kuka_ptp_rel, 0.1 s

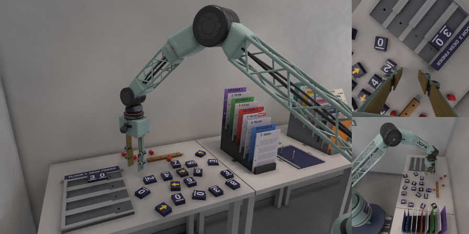R joints -18 50 81 1 48 -89, 904 283 65, 1 1 -100, 96 28 2, 59. Torso joints 16. Base. Camera -17 749 639, 75 -58 -31, -61 -79 0

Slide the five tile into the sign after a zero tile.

PTP_REL {A1 1.51, A2 -1.15, A3 2.73, A4 -0.11, A5 -1.59, A6 -7.26}
